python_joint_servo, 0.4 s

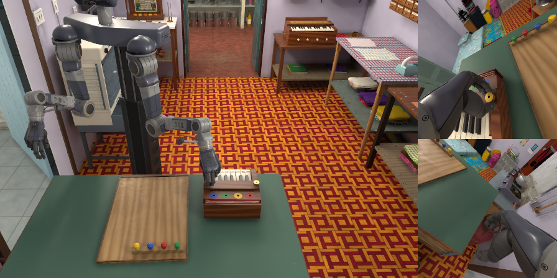R joints -34 10 32 113 12 -89 -26, 439 -118 998, 0 0 -100, 86 50 0, 64, tips 15 7 125, 24 86 125, 6 86 125, -10 40 66, -22 39 59. L joints 74 15 0 93 18 -76 -28, 267 602 940, 0 -1 -100, -71 -70 1, 18, tips 15 -30 124, 23 -64 125, 5 -62 125, -10 -43 56, -22 -42 51. Torso joints 709. Base. Camera 1244 1050 1890, -75 -34 -56, -41 91 0
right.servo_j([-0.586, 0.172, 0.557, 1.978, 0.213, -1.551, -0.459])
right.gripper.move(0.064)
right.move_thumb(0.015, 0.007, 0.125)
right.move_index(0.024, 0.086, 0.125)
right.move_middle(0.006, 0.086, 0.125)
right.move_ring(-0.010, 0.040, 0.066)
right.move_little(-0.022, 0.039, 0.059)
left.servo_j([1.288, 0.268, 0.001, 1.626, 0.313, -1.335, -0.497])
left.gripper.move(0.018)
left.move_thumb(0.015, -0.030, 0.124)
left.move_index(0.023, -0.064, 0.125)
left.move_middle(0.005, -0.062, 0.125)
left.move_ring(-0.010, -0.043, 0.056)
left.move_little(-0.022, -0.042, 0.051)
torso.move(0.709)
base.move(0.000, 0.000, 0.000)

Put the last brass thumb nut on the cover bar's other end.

right.servo_j([-0.584, 0.171, 0.559, 1.979, 0.216, -1.551, -0.461])
right.move_thumb(0.015, 0.008, 0.125)
right.move_ring(-0.010, 0.040, 0.065)
right.move_little(-0.021, 0.039, 0.059)
left.servo_j([1.446, 0.540, -0.080, 1.262, 0.696, -1.696, -1.337])
left.gripper.move(0.003)
left.move_thumb(0.017, -0.044, 0.120)
left.move_index(0.022, -0.056, 0.123)
left.move_middle(0.005, -0.057, 0.123)
left.move_ring(-0.010, -0.043, 0.055)
